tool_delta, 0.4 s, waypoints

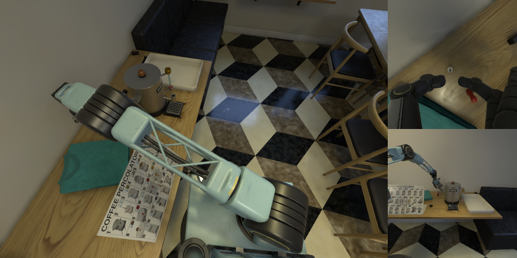R -597 827 574, -17 95 26, 80 -2 60, 25, tips 0 -26 158, 30 125 157, 0 22 160, -30 125 157. Base. Camera 925, 0 86 51, 100 0 0

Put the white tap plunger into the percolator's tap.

R507494531501503500498t500500500i500500500m500500500r500500500 B500500500
